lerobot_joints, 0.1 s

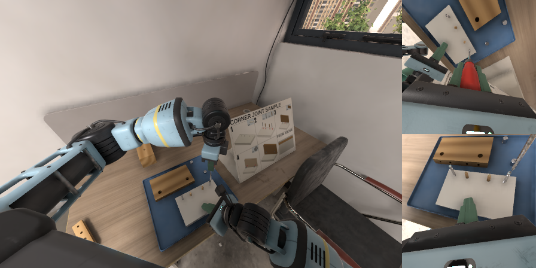R joints 57 26 -68 118 -147 57 9, 392 50 37, 29 66 -70, 92 -40 1, 0. L joints 102 19 -73 97 -102 102 162, 488 50 181, 1 -1 -100, 100 -5 1, 27. Torso joints 414. Base. Camera 192 20 579, 73 18 -66, 23 -97 0
{"right_j1.pos": 57.2, "right_j2.pos": 26.3, "right_j3.pos": -67.7, "right_j4.pos": 117.7, "right_j5.pos": -147.4, "right_j6.pos": 57.5, "right_j7.pos": 9.3, "right_grip.pos": 0, "left_j1.pos": 101.7, "left_j2.pos": 19.3, "left_j3.pos": -73.5, "left_j4.pos": 97.0, "left_j5.pos": -102.5, "left_j6.pos": 102.1, "left_j7.pos": 161.7, "left_grip.pos": 24, "t1.pos": 414.3, "forward.pos": 0.0, "left.pos": 0.0, "turn_left.pos": 0.0}

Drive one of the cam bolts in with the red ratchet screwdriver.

{"right_j1.pos": 56.8, "right_j2.pos": 26.2, "right_j3.pos": -68.0, "right_j4.pos": 116.6, "right_j5.pos": -147.6, "right_j6.pos": 56.9, "right_j7.pos": 8.8, "right_grip.pos": 0, "left_j1.pos": 100.7, "left_j2.pos": 19.6, "left_j3.pos": -73.7, "left_j4.pos": 97.1, "left_j5.pos": -103.4, "left_j6.pos": 101.2, "left_j7.pos": 163.2, "left_grip.pos": 0, "t1.pos": 414.0, "forward.pos": -0.1, "left.pos": 0.0, "turn_left.pos": 0.0}
